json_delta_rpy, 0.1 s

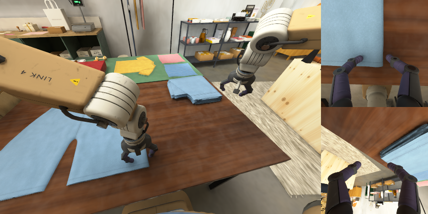R 491 -458 927, 33 -34 -88, 71 71 0, 64, tips 0 -41 146, 0 40 146. L 292 27 822, 0 0 -100, 10 -100 0, 56, tips 0 36 146, 0 -36 146. Base. Camera 117 -17 1248, 71 -13 -69, -18 -98 0

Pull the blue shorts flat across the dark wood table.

{"left": {"position": {"x": 0.1, "y": 0.1, "z": -2.3}, "grip": 0.45}}
